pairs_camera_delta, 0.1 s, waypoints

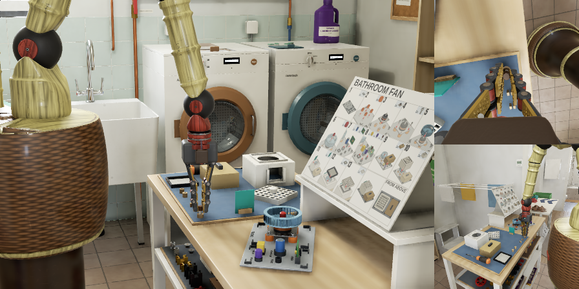R -47 163 1714, 0 97 24, -99 4 -16, 11. Base. Camera 616, 0 -97 -24

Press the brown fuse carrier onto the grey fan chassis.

position x=+1 y=-11 z=-4 rotation rx=+0.0 ry=+0.0 rz=-0.1 grip=-11 | base forward=+0 left=-1 turn_left=+0.0
